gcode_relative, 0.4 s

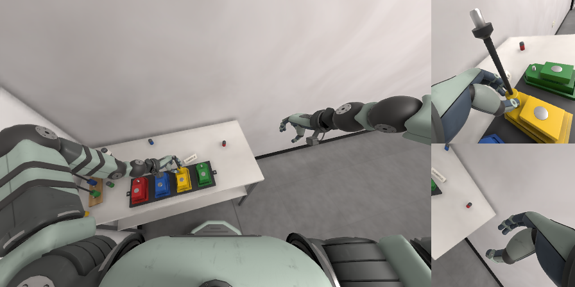R 450 -271 1131, 0 1 -100, 91 42 0, 43, tips 13 11 104, 20 67 106, 6 67 105, -8 34 55. L 428 190 883, -13 -48 -87, -96 27 -1, 22, tips 19 -21 105, 20 -57 106, 5 -54 104, -9 -36 47. Base. Head 0 56. Camera 125 0 1555, 56 0 -83, 0 -100 0

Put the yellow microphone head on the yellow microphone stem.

T1 G91 G1 X0.1 Y0.1 Z0.0 A0.0 B0.0 C0.0 S43.7
T2 G91 G1 X9.5 Y37.0 Z31.6 A0.0 B0.0 C0.0 S42.0
T2 M100 (thumb) -5.2 10.8 0.2
T2 M100 (index) -0.3 -9.2 0.2
T2 M100 (middle) 0.0 -10.9 1.1
T2 M100 (ring) 0.0 2.2 6.3
